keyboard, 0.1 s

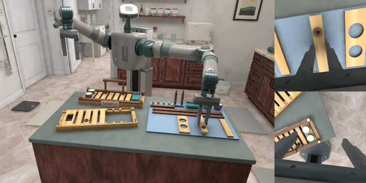R -421 318 1268, 0 100 0, -78 0 63, 128. L 377 599 947, 0 100 0, -99 0 12, 29. Base. Camera 636, 1 40 91, 100 -2 0

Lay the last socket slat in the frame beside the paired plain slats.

L> a22 r7 w2 q1 x11
